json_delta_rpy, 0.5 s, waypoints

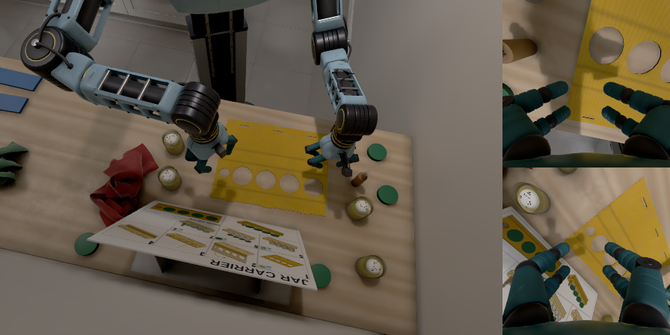R 482 -133 1035, -8 6 -99, -47 88 9, 45, tips 19 -29 131, 19 32 131, -19 32 131, -19 -32 131. L 531 179 927, -1 0 -100, -17 -99 0, 39, tips 19 27 111, 19 -28 112, -19 -28 112, -19 28 112. Base. Camera 780 -145 1648, -36 14 -92, 27 96 4

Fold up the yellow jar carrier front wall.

{"right": {"position": {"x": 34.5, "y": 42.1, "z": -18.4}, "rotation": {"roll": 3.1, "pitch": 0.9, "yaw": 17.9}, "grip": 0.25, "thumb": {"thumb_x": 0.0, "thumb_y": 8.2, "thumb_z": -1.5}, "index": {"index_x": 0.0, "index_y": -12.2, "index_z": -1.8}, "middle": {"middle_x": 0.0, "middle_y": -12.2, "middle_z": -1.8}, "ring": {"ring_x": 0.0, "ring_y": 12.3, "ring_z": -1.8}}, "left": {"position": {"x": 20.4, "y": -44.5, "z": -9.7}, "rotation": {"roll": -0.3, "pitch": -0.5, "yaw": -8.6}, "grip": 0.32, "thumb": {"thumb_x": 0.0, "thumb_y": 0.2, "thumb_z": -0.7}, "index": {"index_x": 0.0, "index_y": 2.2, "index_z": -2.1}, "middle": {"middle_x": 0.0, "middle_y": 2.2, "middle_z": -2.1}, "ring": {"ring_x": 0.0, "ring_y": -2.1, "ring_z": -2.1}}, "base": {"forward": 0.0, "left": 0.1, "turn_left": 0.0}}
